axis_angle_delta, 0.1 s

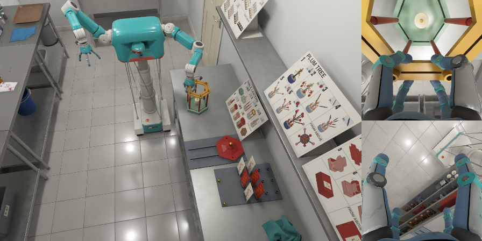R 293 -385 1284, 0 0 -100, 0 100 0, 126, tips 0 -73 123, 72 0 123, 0 72 123, -72 0 123. L 554 350 1082, 1 0 -100, 72 70 1, 46, tips 0 29 122, 30 0 122, 0 -30 122, -31 0 122. Base. Camera 1826 50 2451, -58 10 -81, 17 98 0

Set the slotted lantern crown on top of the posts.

right position: 0.0 0.0 0.0
left position: 0.0 0.0 -0.1; rotation: -0.66 -0.75 0.02 0.2; gripper: 3.2; thumb: 0.0 -2.6 -1.3; index: -3.6 0.0 -2.0; middle: 0.0 3.8 -2.2; ring: 3.7 0.0 -2.0
base: 0.0 0.0 0.0
